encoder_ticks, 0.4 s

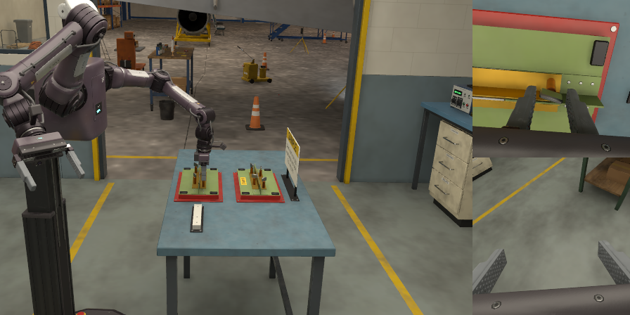R joints 148 20 79 123 70 -13 -27, 227 -672 445, 59 -54 -60, -67 -74 1, 110. L joints 80 50 -108 81 -63 -3 -55, 498 317 88, 0 0 -100, 6 -100 0, 35. Torso joints 905. Base. Camera 653 -1698 853, 0 95 -31, 100 2 3
3735,2277,2944,3444,2841,1901,1744,110,2954,2619,818,2974,1330,2019,1424,35,905,0,0,2048

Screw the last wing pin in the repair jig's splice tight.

3735,2276,2944,3443,2841,1902,1744,110,2889,2632,920,2968,1291,1975,1953,35,904,0,0,2048
